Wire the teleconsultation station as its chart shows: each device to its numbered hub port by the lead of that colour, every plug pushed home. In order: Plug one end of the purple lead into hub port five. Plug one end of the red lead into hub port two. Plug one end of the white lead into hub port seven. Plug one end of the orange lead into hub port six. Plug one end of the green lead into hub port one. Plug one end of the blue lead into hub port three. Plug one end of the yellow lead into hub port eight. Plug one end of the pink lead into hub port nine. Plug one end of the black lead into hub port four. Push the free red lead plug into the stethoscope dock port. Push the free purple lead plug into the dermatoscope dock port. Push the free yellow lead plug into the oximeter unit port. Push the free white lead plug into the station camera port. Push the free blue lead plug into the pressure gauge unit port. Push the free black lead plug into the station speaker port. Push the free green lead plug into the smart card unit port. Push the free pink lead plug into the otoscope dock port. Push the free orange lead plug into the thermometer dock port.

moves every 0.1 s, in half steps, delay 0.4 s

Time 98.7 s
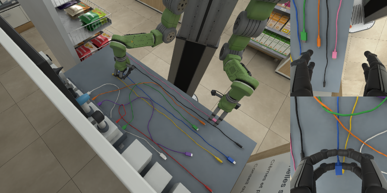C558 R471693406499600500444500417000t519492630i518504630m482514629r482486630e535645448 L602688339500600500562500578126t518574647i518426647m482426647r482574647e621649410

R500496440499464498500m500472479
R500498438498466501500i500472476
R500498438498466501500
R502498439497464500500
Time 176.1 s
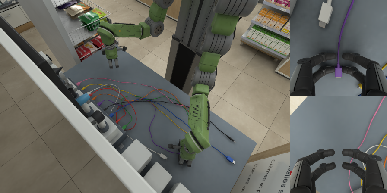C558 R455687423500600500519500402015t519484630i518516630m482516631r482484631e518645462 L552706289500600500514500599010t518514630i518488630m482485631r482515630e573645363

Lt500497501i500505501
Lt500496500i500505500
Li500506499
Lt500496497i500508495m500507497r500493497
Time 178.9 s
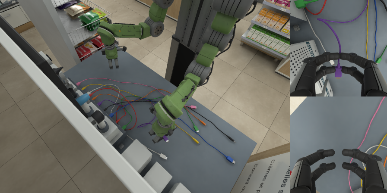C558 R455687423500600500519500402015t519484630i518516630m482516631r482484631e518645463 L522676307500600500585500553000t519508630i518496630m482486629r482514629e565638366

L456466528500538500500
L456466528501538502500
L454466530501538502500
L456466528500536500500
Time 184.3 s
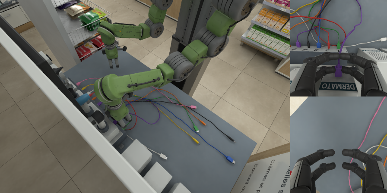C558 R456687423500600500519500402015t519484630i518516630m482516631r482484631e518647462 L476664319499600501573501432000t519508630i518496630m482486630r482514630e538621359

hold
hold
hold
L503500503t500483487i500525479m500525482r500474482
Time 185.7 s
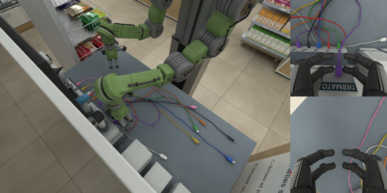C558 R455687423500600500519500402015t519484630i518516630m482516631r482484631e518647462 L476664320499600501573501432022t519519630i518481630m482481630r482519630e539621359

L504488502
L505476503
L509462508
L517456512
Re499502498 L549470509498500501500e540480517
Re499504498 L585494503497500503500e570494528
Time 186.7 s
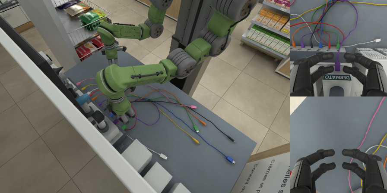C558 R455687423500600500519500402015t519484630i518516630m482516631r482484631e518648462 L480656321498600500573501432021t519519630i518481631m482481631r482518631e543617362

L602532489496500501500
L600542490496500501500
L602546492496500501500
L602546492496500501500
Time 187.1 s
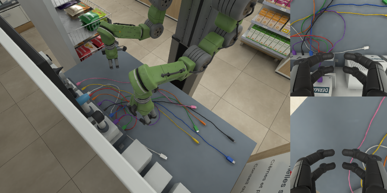C558 R456687423500600500519500402015t519484630i518516630m482516631r482484631e518648462 L502657320495600498573502431021t519519630i518481631m482482631r482518631e560621369

L600546493497500503500
L599544491494500502500e532528549
Re501498502 L599542491494500502500e522534546
L600542493496500501500e511532542
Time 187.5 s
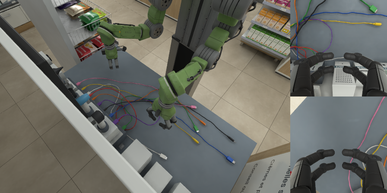C558 R455687423500600500519500402015t519484630i518516630m482516631r482484631e518648462 L523665318493600494573501431021t519519630i518481631m482482631r482518631e573627378

Re500498500 L600540493496500501500e503528539
Re500498500 L597540493496500501500e497530531
Re500494500 L582530492496498501500e491524520
Re500494500 L563524495497498500500e492518512
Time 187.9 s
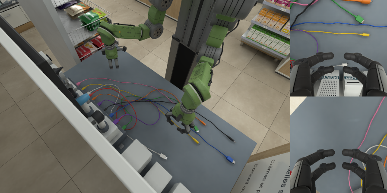C558 R455687423500600500519500402015t519484630i518516630m482516631r482484631e518648462 L544675316490599491572501431021t519519630i518481631m482482631r482518631e580633389

Re500494500 L534512498497500500500e495512504
L512504498
hold
hold
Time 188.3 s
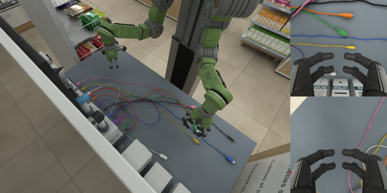C558 R455687423500600500519500402015t519484630i518516630m482516631r482484631e518647462 L564682314488599489573501431021t519519630i518481631m482482631r482518631e580639396

hold
hold
Lt500497502i500501502m500501502r500499502
Lt500485508i500503511m500503511r500497511
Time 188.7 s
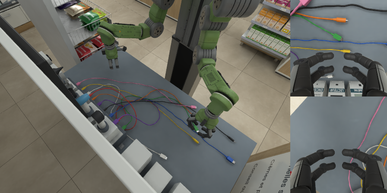C558 R455687423500600500519500402015t519484630i518516630m482516631r482484631e518647462 L568684314488598487573500431021t519519630i518481631m482482631r482518631e579641396

Lt500467509i500507520m500507520r500493520
Lt500454502i500507520m500506520r500494520
Lt500456492i500508512m500507512r500493512
Li500509503m500507504r500493504
Li500514500
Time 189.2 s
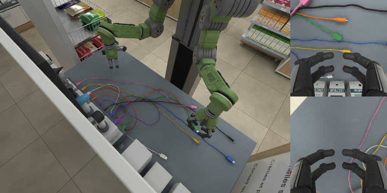C558 R455687423500600500519500402015t519484630i518516630m482516631r482484631e518647462 L568684314488598487573500431016t519514634i518482635m482482635r482518635e579641396

Lt499490492i500511500m500504499r500496499
Lt496498497i500525491m500505492r500491491
Lt488510501i500527475m500505475r500494476
Lt484522503i500523458m500501460r500501461
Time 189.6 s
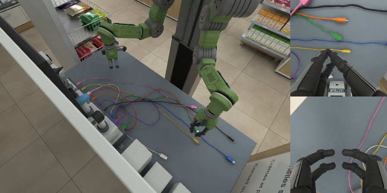C558 R455687423500600500519500402015t519484630i518516630m482516631r482484631e518647462 L568684314488598487573500431000t519476643i518468657m482487655r482513656e579641396

Lt486524503i500514457m500497461r500506461
Lt494514500i500503471m500496478r500505478
Lt497505499i500495492m500496491r500504490
Lt499500499i500498497m500497497r500502497
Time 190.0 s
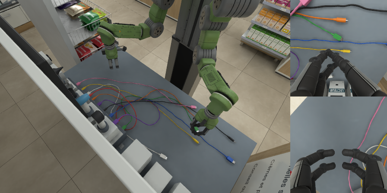C558 R455687423500600500519500402015t519484630i518516630m482516631r482484631e518647462 L568684314488598487573500431000t515480644i518474653m482493647r482505647e579641396

hold
L503510503t500499500i500501497
L506528508t500499501
L509538508
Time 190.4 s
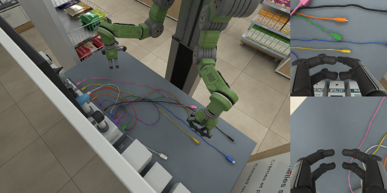C558 R455687423500600500519500402015t519484630i518516630m482516631r482484631e518647462 L568684314488598487573500431000t501502646i518488612m482490610r482510611e579641396

L509536508t500499501i500501499
L507524505
L503512503
hold
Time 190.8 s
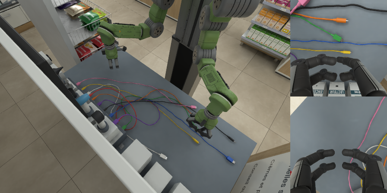C558 R455687423500600500519500402015t519484630i518516630m482516631r482484631e518647462 L569687314488598488573500431000t500501646i518488609m482489608r482511609e579641397

hold
L501498502
hold
hold
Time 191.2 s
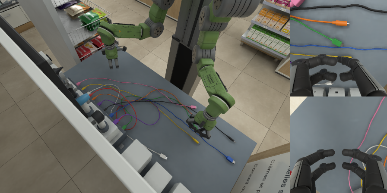C558 R455687423500600500519500402015t519484630i518516630m482516631r482484631e518647462 L570692315488598488573500431000t500500647i518489608m482489608r482511609e579642399

L485516504
L471532508
L477538506
L493534504
L500526503
L500516500
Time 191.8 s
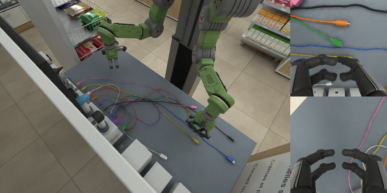C558 R455687423500600500519500402015t519484630i518516630m482516631r482484631e518647462 L569694315488598487573500431000t500500647i518489608m482489608r482511609e579642399

L492506491
L480504482
L474504478
L475500476
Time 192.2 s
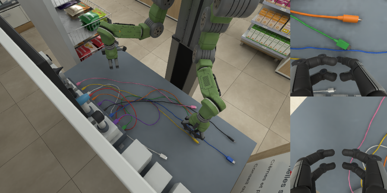C558 R455687423500600500519500402015t519484630i518516630m482516631r482484631e518647462 L566701316488599488573500431000t500500647i518489608m482489608r482511609e580643400

L485490484t499503501
L495474494
L500456500t500501500
L501446502
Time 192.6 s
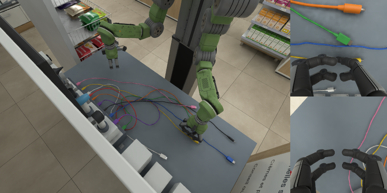C558 R455687423500600500519500402015t519484630i518516630m482516631r482484631e518647462 L562701313488598487573500431000t500498646i518489608m482489608r482511609e580644397

L501460502t500499500
L501482502
hold
hold
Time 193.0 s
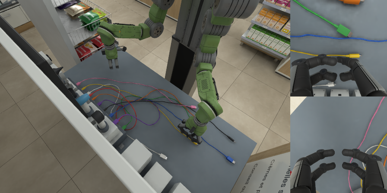C558 R455687423500600500519500402015t519484630i518516630m482516631r482484631e518647462 L560697311488598487573500431000t500501647i518489608m482489608r482511609e580644394

hold
hold
L514484491502488499500
L528472480503478497500
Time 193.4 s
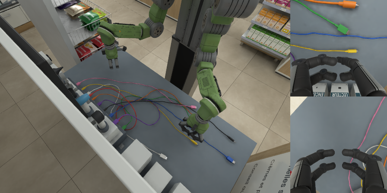C558 R455687423500600500519500402015t519484630i518516630m482516631r482484631e518647462 L560691311488598487573500431000t500500647i518489608m482489608r482511609e580643394

L539478468505470496500
L545492460506468495500
L550498457506466495500
L551496455505466496500
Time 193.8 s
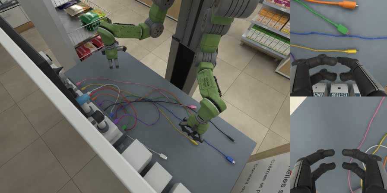C558 R455687423500600500519500402015t519484630i518516630m482516631r482484631e518647462 L561690310489599488575500434000t500500647i518489608m482489608r482511609e580643393

L551496458505466496500
L549496459506466498500
L549496459506466498500
L551494458506466498500
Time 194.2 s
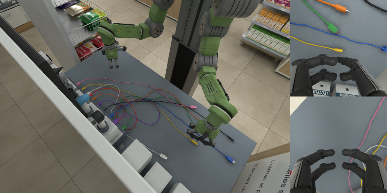C558 R455687423500600500519500402015t519484630i518516630m482516631r482484631e518647462 L570688302494599490588500452000t500500647i518489608m482489608r482511609e579642384

L551494458506466498500
L551494458506466498500
L549494459506468498500
L548494461504468499500
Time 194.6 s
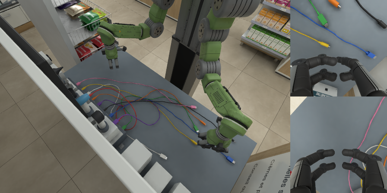C558 R455687423500600500519500402015t519484630i518516630m482516631r482484631e518647462 L581687293497600493597501476000t500500647i518489608m482489608r482511609e579642373

L541492469504472499500
L531494477503480500500
L517496489500490500500
hold
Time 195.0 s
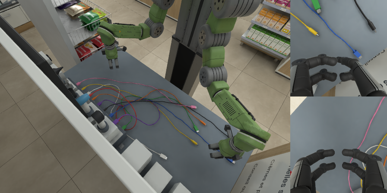C558 R455687423500600500519500402015t519484630i518516630m482516631r482484631e518647462 L592686284500600498600500500000t500500647i518489608m482489608r482511609e582639360

hold
hold
hold
L500498503
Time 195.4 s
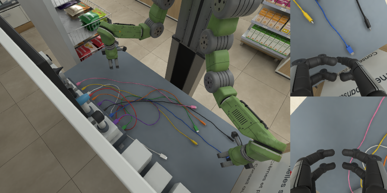C558 R456687423500600500519500402015t519484630i518516630m482516631r482484631e518647462 L599686278500600500599500516000t500500647i518489608m482489608r482511609e585637353

L498498504
hold
hold
hold
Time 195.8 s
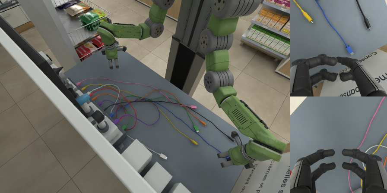C558 R455687423500600500519500402015t519484630i518516630m482516631r482484631e518647462 L598686279500600500599500516000t500500647i518489608m482489608r482511609e585637353

B501497500
B502488500
B505474501
B507461502
B509451502
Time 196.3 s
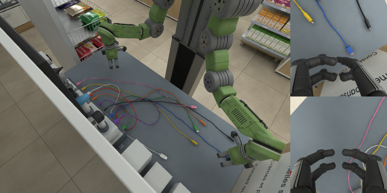C558 R455687423500600500519500402015t519484630i518516630m482516631r482484631e518647462 L598686279500600500599500516000t500500647i518489608m482489608r482511609e585637354

B511444501
B512439502
B512439502
B511442502
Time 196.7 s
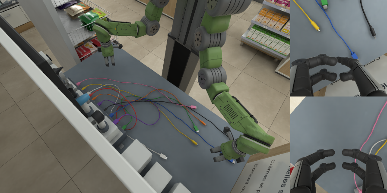C558 R447687429499600501520501402015t519484630i518516630m482516631r482484631e510647468 L590686286499600500599501516000t500500647i518489608m482489608r482511609e577637360

B510449502
B508458502
B506469501
B503482500
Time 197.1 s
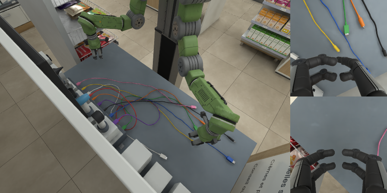C558 R425687446500600500520500402015t519484630i518516630m482516631r482484631e490647483 L569685303500600500599500516000t500500647i518489608m482489608r482511609e557637375

hold
hold
hold
hold
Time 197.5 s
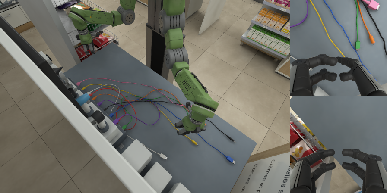C558 R411688456500600500521500402015t519484630i518516630m482516631r482484631e475647495 L556685314500600500599500517000t500500647i518489608m482489608r482511609e543637387

L495496504
hold
hold
hold
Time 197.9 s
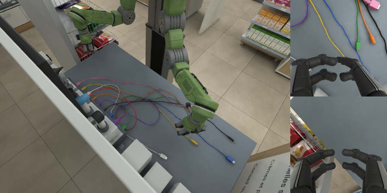C558 R412687455500600500521500402015t519484630i518516630m482516631r482484631e474647496 L557686313500600500599500517000t500500647i518489608m482489608r482511609e542637387

hold
hold
Lt503509504i500497510m500498510r500503509
Lt506526507i500483529m500483529r500518528
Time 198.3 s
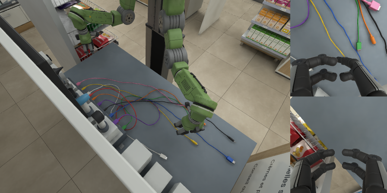C558 R411687455500600500520500402015t519484630i518516630m482516631r482484631e474647495 L556685313500600500599500517000t500500647i518489608m482489608r482511609e542637388

Lt512554504i500456537m500456537r500544537
Lt514557498i500448526m500448526r500552526
Lt511543494i500456509m500456509r500544509
Lt506522494
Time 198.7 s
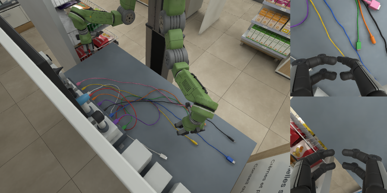C558 R412687455500600500521500402015t519484630i518516630m482516631r482484631e474647495 L556686313500600500599500517002t501505649i518487615m482487615r482512615e542637387

Lt503510496i500490499m500490499r500510499
hold
Lt501498499i500503500m500502500r500498500
L501500502500496500500t500490500i500509500m500508500r500491500
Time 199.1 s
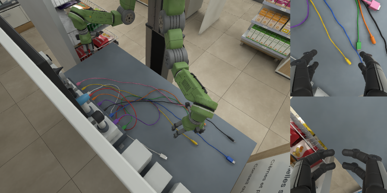C558 R412687455500600500521500402015t519484630i518516630m482516631r482484631e474647495 L556686313500600500599500517120t516567649i518432647m482431648r482568647e542637387

L503502500500490500500t500487500i500511500m500511500r500489500
L504504499500486500500t500490500i500511500m500510500r500489500
L506504498500484500500t500494500i500511500m500510500r500489500
L507506496500484500500t500496500i500511500m500510500r500489500
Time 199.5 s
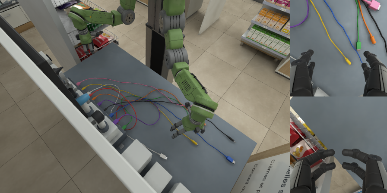C558 R412687455500600500521500402015t519484630i518516630m482516631r482484631e474647495 L556686313500600500599500517126t518571647i518429647m482428647r482572647e542637387

L507506496500484500500t500496500i500511500m500510500r500489500
L506506498499482498500t500495500i500511500m500510500r500489500
L506506498497482500500t500493500i500511495m500510499r500489496
L506506498498482501500t500492500i500511491m500510495r500489491
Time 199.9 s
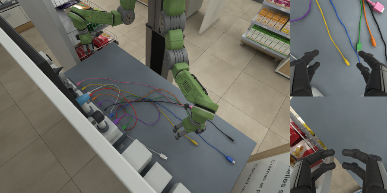C558 R412687455500600500521500402015t519484630i518516630m482516631r482484631e474647495 L557687312500600500596500527099t518558647i518443647m482442647r482557647e542637387

L507504496500482500500t500491499i500512484m500511489r500488485
L507506499500482500500t500491496i500511488m500512485r500489488
L507506496500484500500t500492492i500511493m500511489r500490493
L507506496500484500500t500491489i500510498m500510494r500490497
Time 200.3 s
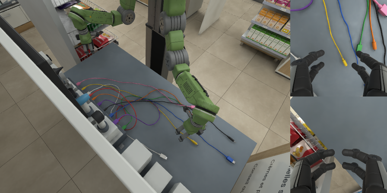C558 R412687455500600500521500402015t519484630i518516630m482516631r482484631e474647495 L558689311500600500592500539077t518551647i518458644m482454647r482542645e542638386

L506506498499482498500t500489488i500505500m500510498r500494499
L506506498499482498500t500490492i500505500m500506499r500494500
L506506498498482501500t500492496i500504500m500505500r500495500
L507504496498482501500t500494499i500504500m500504500
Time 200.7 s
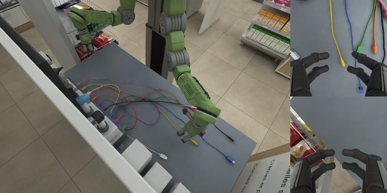C558 R412687455500600500521500402015t519484630i518516630m482516631r482484631e474647495 L560690310500600500586500551050t518539641i518472631m482470632r482528631e543638384

L507506496500482500500t500495500
L506506498500484500500t500494500
L506506498500484500500t500496498i500504498m500504498r500496498
L507504499499484498500t500499500i500501500m500501500r500499500
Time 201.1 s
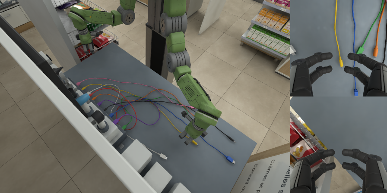C558 R412687455500600500521500402015t519484630i518516630m482516631r482484631e474647495 L561692309500600500579500562032t518527631i518479631m482478631r482521631e544638383

L506504501499486498500t500499499i500503499m500503499r500498499
L503502500500490500500t500499501i500498501m500499501r500502501
L503502500500492500500
hold
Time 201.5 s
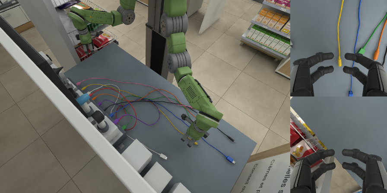C558 R412687455500600500521500402015t519484630i518516630m482516631r482484631e474647495 L562694308500600500570500571022t518520630i518482630m482482630r482518630e544638382

Lm500499500
hold
hold
hold
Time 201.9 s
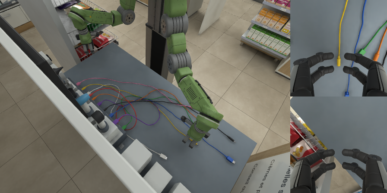C558 R412687455500600500521500402015t519484630i518516630m482516631r482484631e474647495 L563695307500600500565500576022t518520631i518481631m482481631r482519630e545638382

L501512502
L503528500498500501500
L501540502
L501542502t500497500i500503500m500503500r500497500
L503536503t500494500i500505500m500505500r500495500
L501526504i500505500m500505500r500495500
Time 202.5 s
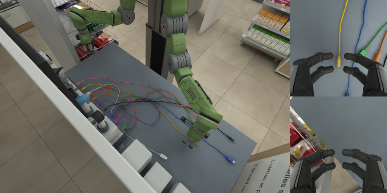C558 R412687455500600500521500402015t519484630i518516630m482516631r482484631e474647495 L563697307500600500565500576023t518520631i518480631m482481631r482519631e545638382

L500514503t500496500i500505500m500505500r500495500
Lt500497500i500505500m500505500r500495500
Li500505500m500505500r500495500
Lt500497500i500505500m500500501r500501500
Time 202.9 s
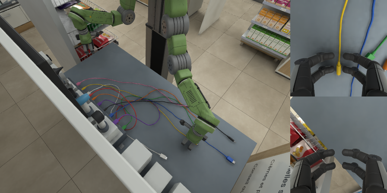C558 R412687455500600500521500402015t519484630i518516630m482516631r482484631e474647495 L564705307500600500565500576015t518515631i518484631m482484631r482516631e545639382

Lt500497500i500505500m500499500r500501500
Lt500496500i500505500
Lt500496500i500505500
Lt500496500i500505500
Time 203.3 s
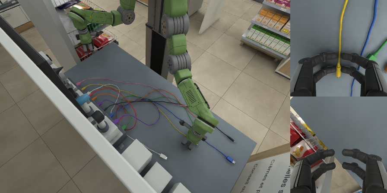C558 R412687455500600500521500402015t519484630i518516630m482516631r482484631e474647495 L564706307500600499565500576006t518512631i518489631m482488631r482512631e545639382

Lt500496500i500505500
Lt500497497i500506496m500506497r500494497
Lt500489492i500517488m500518490r500483490
Lt500483486i500526478m500526481r500474481
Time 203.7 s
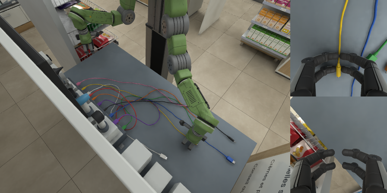C558 R412687455500600500521500402015t519484630i518516630m482516631r482484631e474647495 L564706307500600499565501576000t518508631i518493631m482487631r482514631e545640382

Lt500481485i500528476m500527479r500473479
Lr500474480
hold
Lm500526480
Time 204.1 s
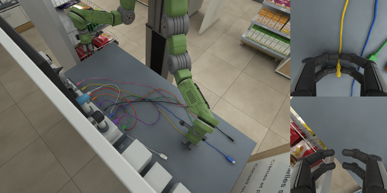C558 R412687455500600500521500402015t519484630i518516630m482516631r482484631e474647495 L564706307500600500565500576000t518508630i518494630m482490629r482511629e545639382

L500492503
L501480504
L500464503t500481485
L495452504
L470440514500508500500
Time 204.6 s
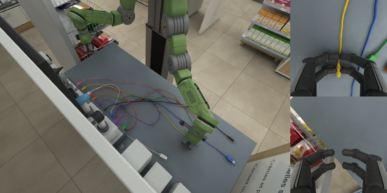C558 R412687455500600500521500402015t519484630i518516630m482516631r482484631e474647495 L564706307500600500565500576000t518508630i518494630m482490629r482510629e545639382

L441432525500518500500
L421428533500524500500
L414428534503524500500
L411430534503524500500
